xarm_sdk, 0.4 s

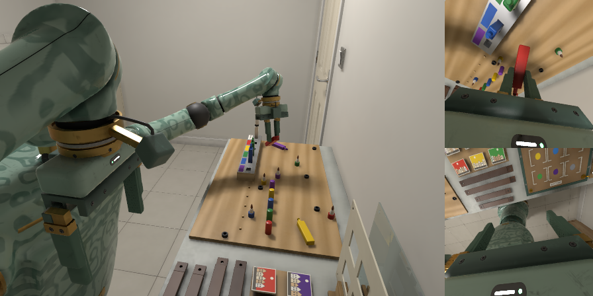R 378 -164 341, 0 0 -100, 0 -100 0, 110. L 540 598 158, 14 -22 -97, 86 51 1, 21. Base. Camera 572 -403 590, -20 88 -43, 98 22 -1
right.set_servo_cartesian([377.6, -164.4, 341.3, -180.0, 0.1, 0.0])
right.set_gripper_position(850)
left.set_servo_cartesian([539.7, 597.9, 157.5, 179.6, 14.9, 120.9])
left.set_gripper_position(165)
base.move(0.0, 0.0, 0.0)

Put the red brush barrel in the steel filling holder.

right.set_servo_cartesian([377.4, -164.4, 341.3, -180.0, 0.1, 0.0])
left.set_servo_cartesian([518.6, 636.7, 170.5, 179.8, 26.0, 134.2])
left.set_gripper_position(142)
